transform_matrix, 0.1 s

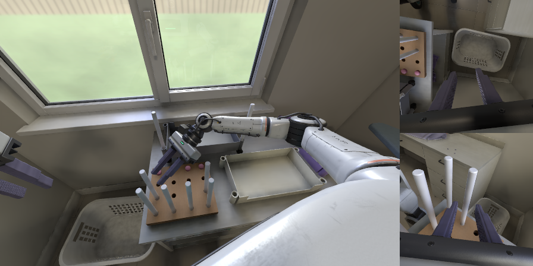R 426 0 921, -19 82 -54, 97 23 0, 39. L 452 280 1044, 9 -2 -100, -1 100 -2, 44. Base. Head -25 44. Camera 144 -35 1371, 65 -31 -69, -42 -91 0
right matrix: -0.128 0.973 -0.190 0.426 0.529 0.229 0.817 0.000 0.839 0.004 -0.544 0.921; gripper: 0.039
left matrix: -0.996 -0.010 0.087 0.452 -0.012 1.000 -0.021 0.280 -0.087 -0.022 -0.996 1.044; gripper: 0.044
base: 0.000 0.000 0.000
head: -0.438 0.767

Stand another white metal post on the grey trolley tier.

right matrix: -0.130 0.972 -0.194 0.425 0.529 0.233 0.816 0.005 0.839 0.004 -0.544 0.917
